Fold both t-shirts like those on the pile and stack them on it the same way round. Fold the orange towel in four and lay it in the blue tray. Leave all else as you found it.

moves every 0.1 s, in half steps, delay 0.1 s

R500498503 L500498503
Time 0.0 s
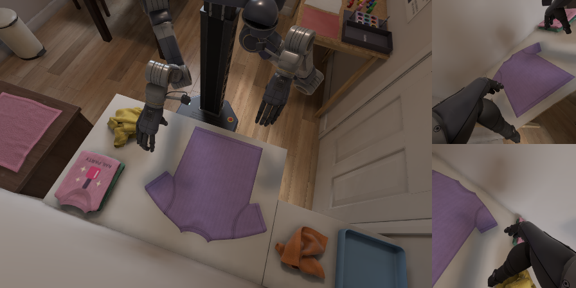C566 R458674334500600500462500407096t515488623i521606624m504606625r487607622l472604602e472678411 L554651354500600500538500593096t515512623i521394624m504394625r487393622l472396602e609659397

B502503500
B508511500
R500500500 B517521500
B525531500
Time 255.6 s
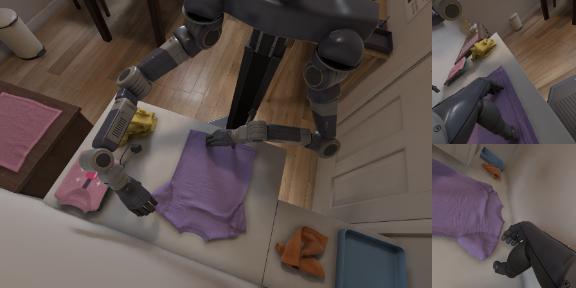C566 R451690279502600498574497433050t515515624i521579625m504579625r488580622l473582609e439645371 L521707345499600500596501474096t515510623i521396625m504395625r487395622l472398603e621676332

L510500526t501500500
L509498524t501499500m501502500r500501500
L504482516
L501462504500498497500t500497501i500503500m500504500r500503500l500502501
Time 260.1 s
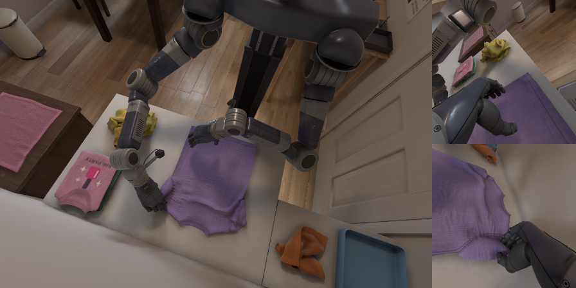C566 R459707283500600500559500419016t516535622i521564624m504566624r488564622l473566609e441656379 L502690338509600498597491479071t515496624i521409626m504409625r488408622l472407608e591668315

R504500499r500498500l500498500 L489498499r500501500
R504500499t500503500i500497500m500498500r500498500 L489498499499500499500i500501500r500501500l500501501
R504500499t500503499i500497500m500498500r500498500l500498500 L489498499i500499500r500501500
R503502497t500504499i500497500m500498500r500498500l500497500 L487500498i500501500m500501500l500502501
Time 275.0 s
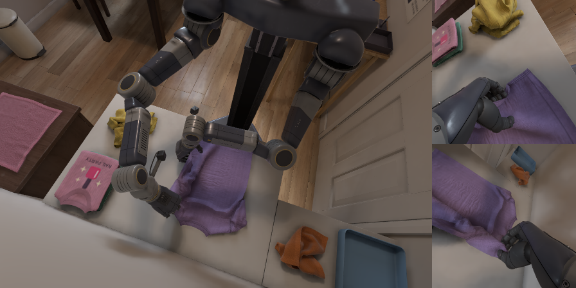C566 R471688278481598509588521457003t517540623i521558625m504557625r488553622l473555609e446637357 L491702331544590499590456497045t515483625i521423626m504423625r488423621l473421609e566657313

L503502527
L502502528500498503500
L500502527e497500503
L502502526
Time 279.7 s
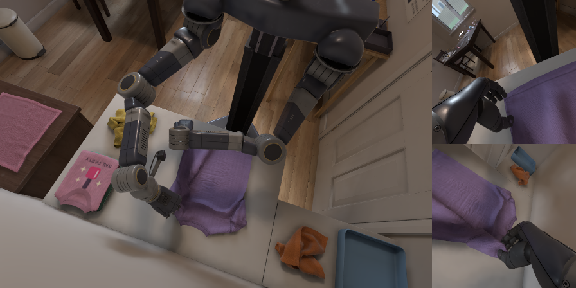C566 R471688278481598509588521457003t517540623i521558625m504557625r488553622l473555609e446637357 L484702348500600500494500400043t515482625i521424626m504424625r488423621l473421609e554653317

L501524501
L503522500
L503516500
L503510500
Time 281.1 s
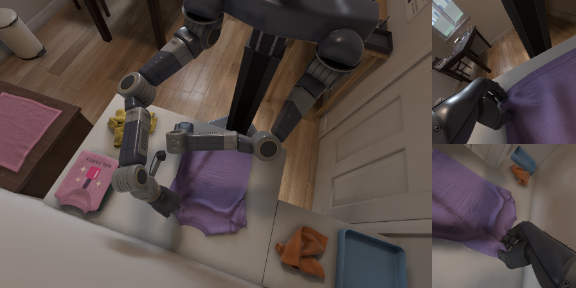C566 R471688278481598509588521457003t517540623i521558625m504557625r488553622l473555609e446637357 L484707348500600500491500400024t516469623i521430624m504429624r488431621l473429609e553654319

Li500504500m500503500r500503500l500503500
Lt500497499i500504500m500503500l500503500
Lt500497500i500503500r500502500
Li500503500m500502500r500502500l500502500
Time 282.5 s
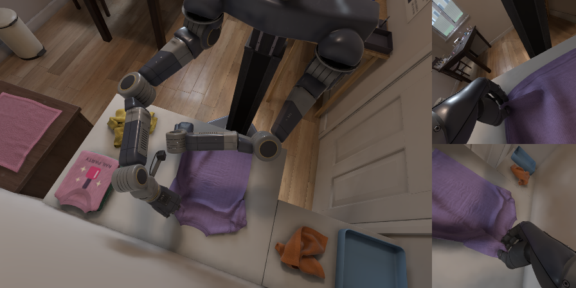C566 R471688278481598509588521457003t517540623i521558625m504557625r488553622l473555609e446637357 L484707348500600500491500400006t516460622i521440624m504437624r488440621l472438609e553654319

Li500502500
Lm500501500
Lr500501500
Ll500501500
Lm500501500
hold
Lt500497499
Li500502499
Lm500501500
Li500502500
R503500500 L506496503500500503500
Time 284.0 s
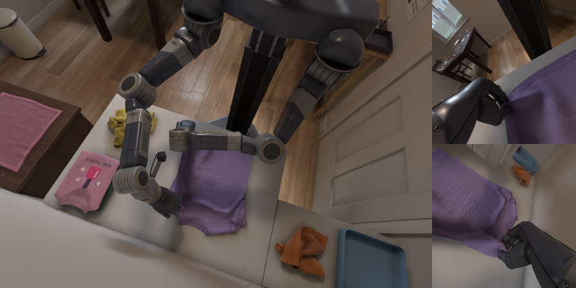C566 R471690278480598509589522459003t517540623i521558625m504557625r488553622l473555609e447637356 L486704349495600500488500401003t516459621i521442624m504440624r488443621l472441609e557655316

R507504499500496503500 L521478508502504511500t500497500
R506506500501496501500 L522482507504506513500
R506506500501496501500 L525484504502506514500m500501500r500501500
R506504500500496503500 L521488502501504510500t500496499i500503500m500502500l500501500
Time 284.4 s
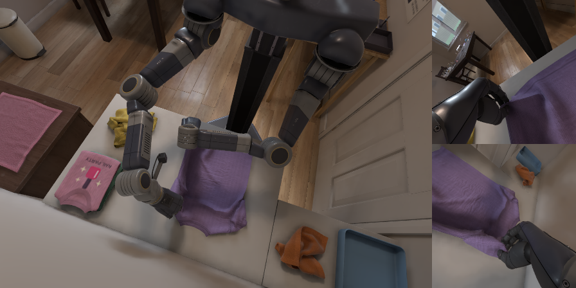C566 R472691277478597509590523462003t517540623i521558625m504557625r488553622l473555609e448637355 L490700350485599502484500401002t516459622i521442624m504440624r488443621l472441609e564658314

Lr500502500
Ll500502500
L501500501500500500500t500495499i499504499m500502500r500502500
hold
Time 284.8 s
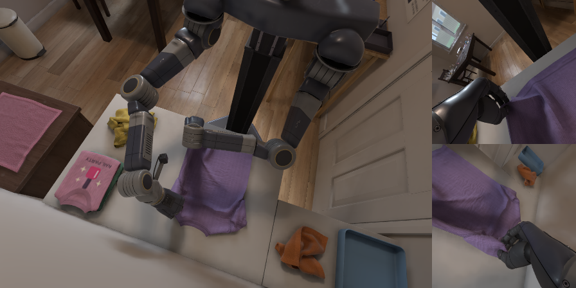C566 R472691277478597509590524463003t517540623i521558625m504557625r488553622l473555609e448637355 L491699350483599503484500401002t516459623i521443625m504441625r488445621l472443609e566658313

Lt500494498m500503499l500501500
Li500505498r500501500l500502500
R506500500501496501500 L507494502501502504500
R514500498503492506500 L514488503502502511500t500494498
R520502495504488510500 L520484504504502516500
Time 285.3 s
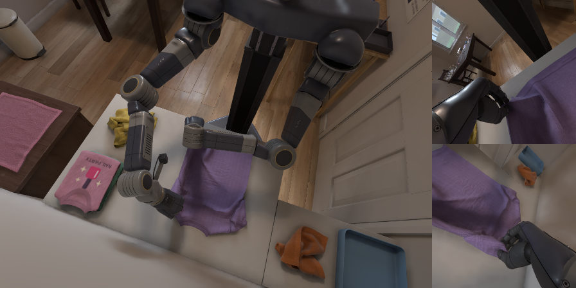C566 R473691277477597509590525465003t517540623i521558625m504557625r488553622l473555609e449637353 L492698350481598503483500401001t516459623i521443625m504442625r488447621l472445609e569660313

R522502494502488511500 L524484503503504519500
R521502497504488510500 L524486503503504519500
R521502497502488509500 L524492503503504519500
R521504497501488510500 L524494500503504519500
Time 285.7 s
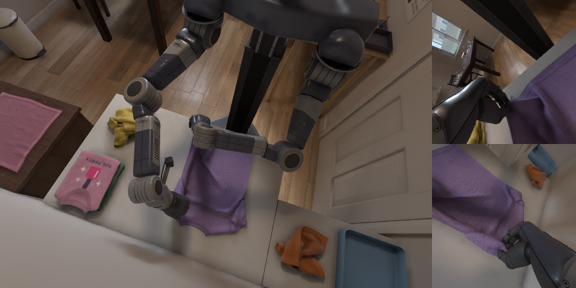C566 R477692276468594509591533474003t517540623i521558625m504557625r488553622l473555609e454635349 L496695351468594506481500402001t516459623i521443625m504442625r488447621l472445609e578664314

R520504495501488510500 L524496500503504519500e546520506
R521504497502488509500 L527498500505504517500e546520509
R521506497502490509500 L527500500506504519500e547524516
R520506498501490507500 L528502498505504517500
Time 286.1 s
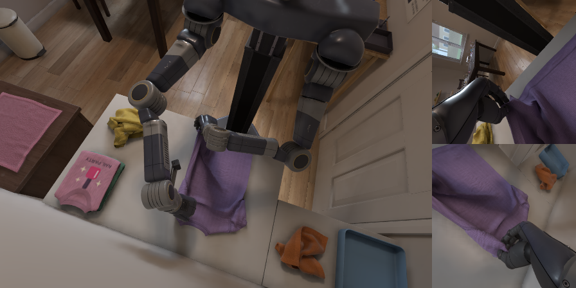C566 R481693275461592507590539483003t517540623i521558625m504557625r488553622l473555609e458634346 L501694350455589510478500402001t516459623i521443625m504442625r488447621l472445609e588669317

R519506497500490506500i500495499 L527504497504504516500
R517508498500492506500 L526508498504504516500
R517510498501492507500 L524510500504504516500
R517512498501490507500t499507498m500498499 L523512498505504514500
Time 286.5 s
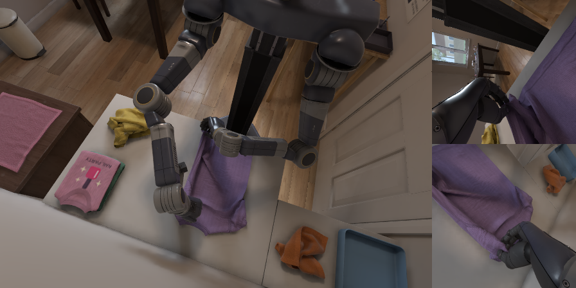C566 R484695274456590505589544489003t517540623i521558625m504557625r488553622l473555609e462634343 L506695350444581514475500403001t516459623i521443625m504442625r488447621l472445609e597675323

R517510498501490504500i500494498 L521514500504504513500
R514512498500492503500 L520516498502504511500
R513514499500492506500 L518518499504502510500
R513514499500492506500 L516520499504502510500
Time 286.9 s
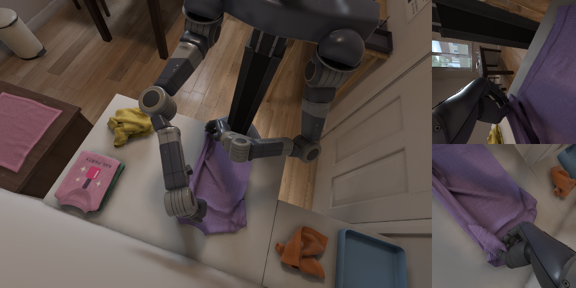C566 R488698273453588503588547495002t517540623i521558625m504557624r488553622l473555609e466634341 L510698349436575518473500404001t516459623i521443625m504442625r488447621l472445609e604679330

R514514498500492506500 L514522501502502509500i500505499
R510510499500494503500 L511516501503502506500
hold
Lt500493497r500501500
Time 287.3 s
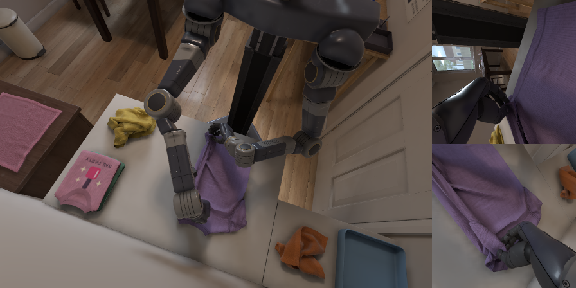C566 R490701272450587500587550500002t517540623i521558625m504557624r488553622l473555609e469635340 L512702349432571520472500404001t516459623i521444625m504443624r488447621l472445609e606681335

L500500503m500503499
hold
hold
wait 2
R507502505t499506498 L501504501499500501500t500493498m500501500r500499500
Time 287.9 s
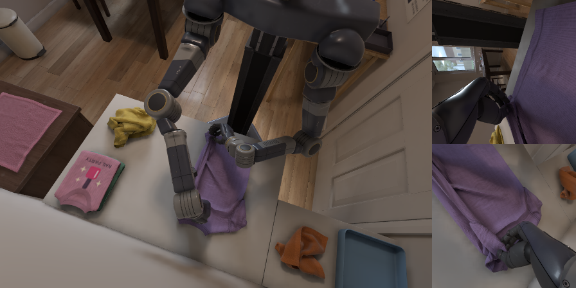C566 R490701272450587500587550500002t517540623i521558625m504557624r488553622l473555609e469635340 L512702349432571520472500404001t516460623i521444625m504444624r488448621l472445609e606681335

R515504505t498501499i499498499m500501500r499504500l500504501 L501506501t500499499i500500499m500499500r499496501l500496500
R517506504499500496500t498491501i500506500m500507501r500508500l499510501 L504506502t500509501i500492500m500492501r500492500l500491500
R517506501499500487500t498492501i500505500m500505501r500508500l500509500e501500499 L506506500i500494501m500495501r500492500l500493500
R516504499499500482500t498484501i500513500m500511500r500513500l500512500 L507504499t500515502i500488501m500489501r500488500l500490500
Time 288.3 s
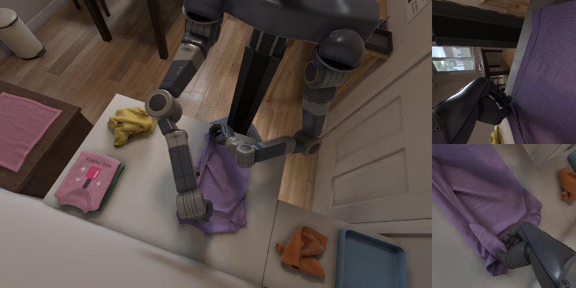C566 R493702272452588500588548500011t516535624i521561625m504561625r488559622l472562610e469636340 L513703349432570520472500404010t515464623i521440625m504439625r488442621l472439609e607682336

R517502498500500479500t499494500i500504500m500503500r500506500l500505500 L510502499t500506501i500496500m500497500r500493500l500494500
R523504498501500477500t500491500i500508500m500508500r500510500l500509500 L514500498t500511500i500490500m500490500r500490500l500489500
R527504497501500477500t500497500i500502500m500503500r500504500l500504500 L519498497t500502500i500498500m500498500r500497500l500496500
R529500496498500477500t500495500i500505500m500506500r500506500l500506500 L523496495t500509500i500491500m500491500r500490500l500490500
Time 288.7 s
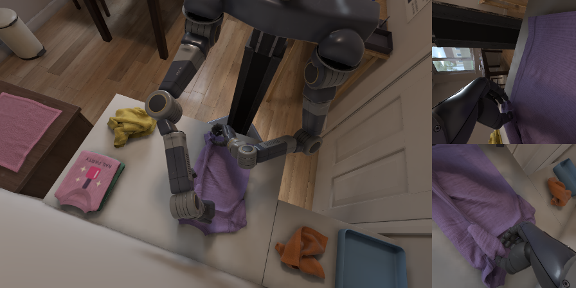C566 R498703271467594501594533500031t515524624i521570625m504569625r488570622l472572610e470637340 L515704348432570520472500404031t515476624i521430625m504430626r488430622l472428609e609682338

R529500493498500477500m500503500r500503500 L524494494500498497500t500503500i500498500m500498500r500497500l500497500
R530500491500500479500 L529480493498496489500t500507500i500494500m500494500r500493500l500493500e513492491
R533498492499500482500 L533468494494494481500t500502500i500498500m500498500r500498500l500498500e512486475
R534496493499500484500 L530464494494488478500t500504500i500496500m500496500r500496500l500496500
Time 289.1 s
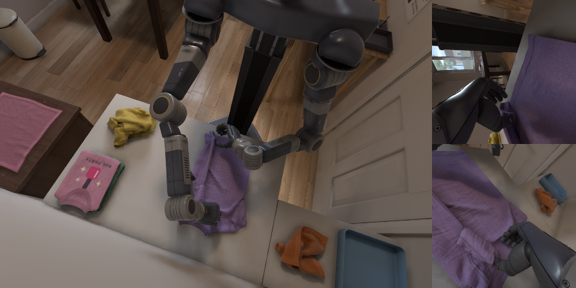C566 R505704269483599500599517500037t515521624i521573625m504573625r488574622l472576610e474639339 L521701346435574518474500404043t515482625i521424626m504424626r488423622l472421609e612681338

R533496494499500484500 L524464494495480477500r500498500
R531488493499500487500 L519466494497476479500
R529480493500500492500t500499500i500501500m500501500r500501500 L516468494497476481500
R526462496499500496500 L513468491497474481500
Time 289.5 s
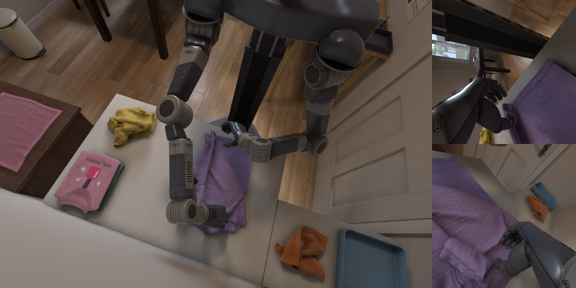C566 R513702267493600500600507500038t515521624i521573625m504573625r488574622l472576610e479638338 L527694344447584506488500401048t515485625i521422625m504421626r488421622l472419609e613680335

R518448499499502499500t500498500i500502500m500502500r500502500l500502500 L512470489497474481500
R497450508500512500500 L509474489497474481500
R478458517500522503500t500498500i500502500m500502500r500502500l500502500 L505476490497474481500i500499500
R466462523500526503500e431506531 L501478489497474481500
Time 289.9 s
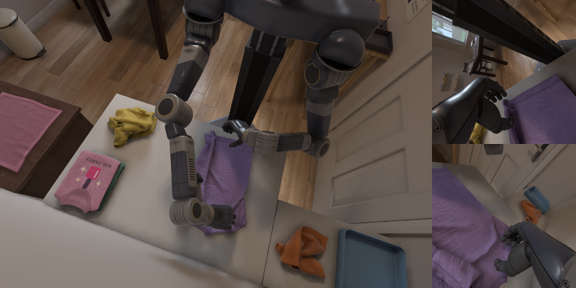C566 R514692267494600500600506494041t515519624i521575625m504575625r488576622l472578610e471638340 L530688341459591495508498400048t515485625i521422625m504421626r488421622l472419609e612677330

R465462524500526503500t500498500i500502500m500502500r500502500l500502500e438498527 L498482486495474480500
R468462524500526503500i500501500r500501500 L496486484497474481500
R474466521501524501500 L494490484496476484500
R484478515501514501500 L495494491496486490500
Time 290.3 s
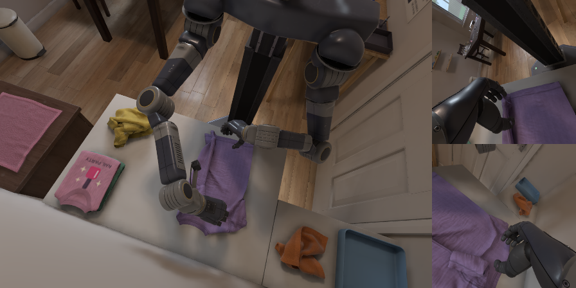C566 R507684272492600502596508474045t515517624i521577625m504577625r487578622l472580610e458638347 L530685337474596486527493404049t515485625i521421625m504421626r488421622l472419609e609674323

hold
hold
hold
hold
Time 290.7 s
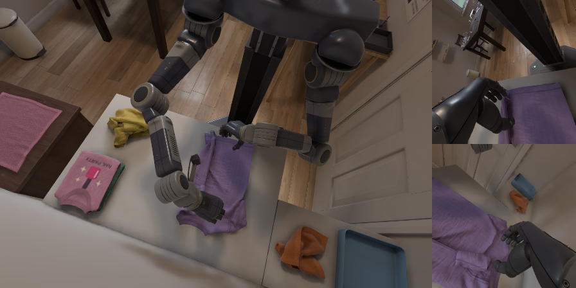C566 R506683273491600502595509471045t515517624i521577625m504577625r487578622l472580610e457637347 L530684336478596484530491405049t515485625i521421625m504421626r488421622l472419609e608673322

hold
R499498501 L500500503
hold
L500500503
hold
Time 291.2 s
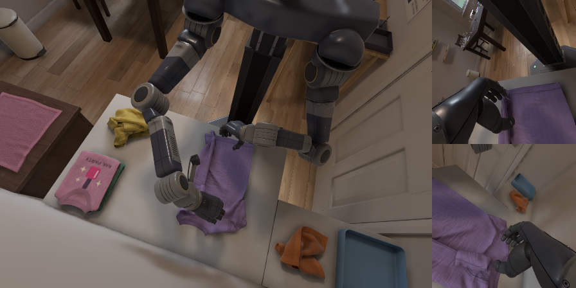C566 R505683273491600503595509471045t515517624i521577625m504577625r487578622l472580610e457637347 L529684336478596484530491405049t515485625i521421625m504421626r488421622l472419609e608673322

hold
R490498512500502500500 L487500509499486496500t500501500m500499500r500499500l500499500
R479498522t500499500i500501500r500501500 L472500517498470489500t500502500i500499500m500498500r500498500l500498500
R473496527 L465500521496466487500
R473496527500502500500m500501500 L465498521496466487500i500499500
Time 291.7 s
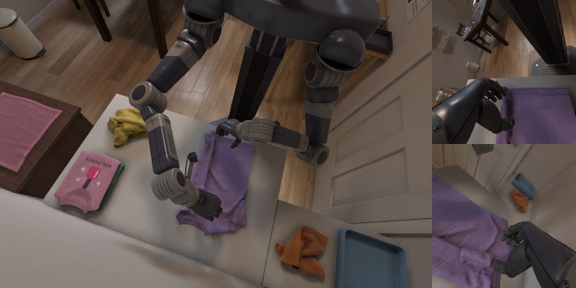C566 R502682276491600503595509470046t514516624i521578625m504578625r487578622l472580610e454639351 L525685338487597479545487412051t515486625i521420625m504420626r487419622l472417609e603672320

R476496527 L469500520496466487500i500499500r500499500
R478496526500502500500l500501499 L472500520495466488500t500501500i500499500m500499500r500499500l500499500
R478496526e476500522 L474500521496466490500i500499500
R478496526l500501500 L474502521498466489500t500501500i500499500r500499500l500499500
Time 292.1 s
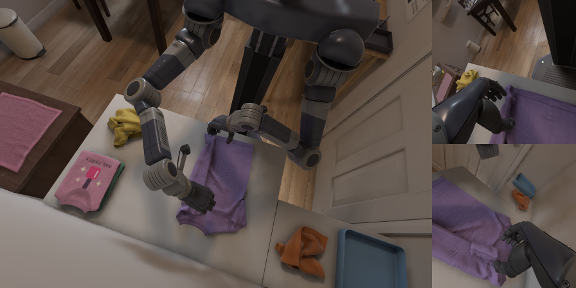C566 R496682281492600503594509468047t514516624i521578625m504578625r487578622l473581609e448640356 L519685342502597475564480426053t515487625i521419625m504419626r487419622l472416609e593671317

R476496524500502500500 L474502521496466487500t500501500
R476496524t501499500i500501500r500501500 L476502522496466487500t500501500i500499500m500499500r500499500l500499500
R478496526500502500500 L478504523498468489500t500501500i500499500r500499500
R478496526t500499500m500501500 L478506523498468489500t500502500i500498500m500498500r500498500l500499500
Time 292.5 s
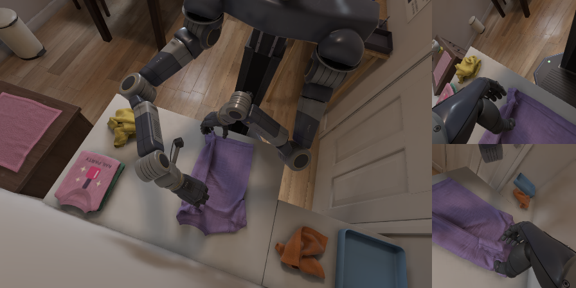C566 R491681286492600502594509467048t515516624i521579625m504578625r487579622l472581609e444642361 L514685347518595476578471445055t515488625i521418625m504418626r487418622l472415609e582668316

R478496526 L480512526501466489500e462492505
R476496524500502500500t500499500l500501500 L483520532505466490500t500502500i500498500m500498500r500498500l500498500e470500511
R478496526 L486532532505466490500
R479496525501502501500 L492542527505468490500
